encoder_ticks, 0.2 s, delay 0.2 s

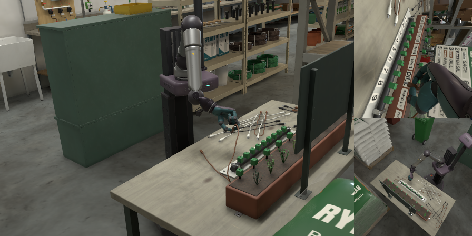R joints 18 50 -3 99 -83 -53 -26, 634 -47 138, 77 -2 -64, 4 100 1, 1, tips 18 36 106, 18 57 108, 6 45 62, -10 43 56, -22 42 51. Torso joints 739. Base. Camera 1933 -892 845, -85 37 -38, 42 91 -6
2253,2612,2011,3179,1104,1451,1751,1,18,36,106,18,57,108,6,45,62,-10,43,56,-22,42,51,739,0,0,2048

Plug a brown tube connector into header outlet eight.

2271,2754,2054,3052,1171,1364,1555,0,20,49,100,21,44,100,6,45,63,-10,43,55,-22,42,51,739,0,0,2048
